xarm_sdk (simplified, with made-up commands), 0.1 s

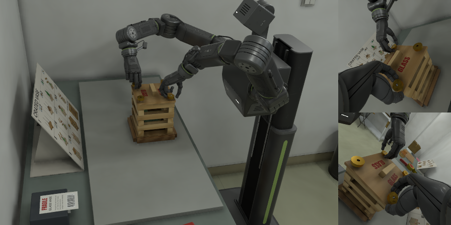R 524 -101 1053, 0 0 -100, -9 100 0, 32, tips 12 17 105, 20 61 105, 5 62 105, -8 34 55, -18 32 50. L 402 21 1058, -2 0 -100, -91 41 2, 32, tips 12 -17 104, 20 -62 106, 6 -62 105, -8 -34 55, -18 -33 50. Base. Camera 769 1274 1788, -24 -82 -53, -97 25 5
right.set_servo_cartesian([523.8, -101.5, 1052.9, 179.9, -0.2, -174.9])
right.set_gripper_position(340)
right.move_thumb(12.0, 16.9, 104.7)
right.move_index(19.8, 61.2, 105.0)
right.move_middle(5.2, 62.2, 105.3)
right.move_ring(-8.4, 33.6, 55.5)
right.move_little(-18.0, 32.5, 50.1)
left.set_servo_cartesian([402.4, 21.4, 1057.6, 178.9, -0.3, -114.3])
left.set_gripper_position(339)
left.move_thumb(12.2, -17.1, 104.1)
left.move_index(20.0, -61.8, 105.5)
left.move_middle(5.6, -61.8, 105.4)
left.move_ring(-8.5, -33.8, 55.1)
left.move_little(-18.1, -32.8, 49.7)
base.move(0.0, 0.0, 0.0)

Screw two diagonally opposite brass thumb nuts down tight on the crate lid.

right.set_servo_cartesian([524.1, -101.5, 1052.8, 179.9, -0.2, -174.9])
right.set_gripper_position(336)
right.move_thumb(11.7, 16.5, 104.7)
right.move_middle(5.1, 62.1, 105.2)
right.move_ring(-8.5, 33.4, 55.0)
right.move_little(-17.5, 32.5, 49.5)
left.set_servo_cartesian([404.7, 21.4, 1054.0, 180.2, -0.1, -85.8])
left.set_gripper_position(342)
left.move_thumb(12.2, -16.9, 104.2)
left.move_index(20.0, -61.9, 105.3)
left.move_ring(-8.5, -33.7, 55.1)
left.move_little(-17.5, -32.7, 48.9)
base.move(0.1, 0.1, 0.0)
